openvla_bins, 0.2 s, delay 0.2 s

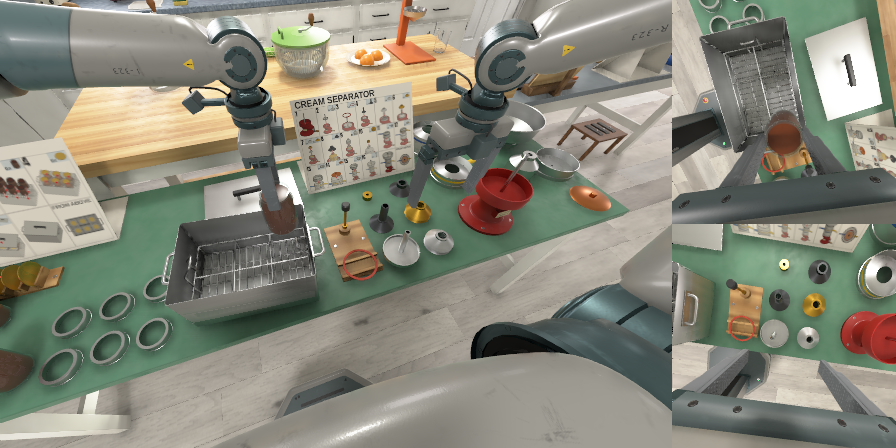R 227 -67 546, 0 61 79, 95 -25 20, 128. L -134 -69 545, 0 61 79, -16 -78 60, 66. Base. Camera 652, 0 -61 -79

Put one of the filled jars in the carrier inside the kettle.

128 128 128 128 128 128 255 128 144 150 128 128 128 111 128 128 128
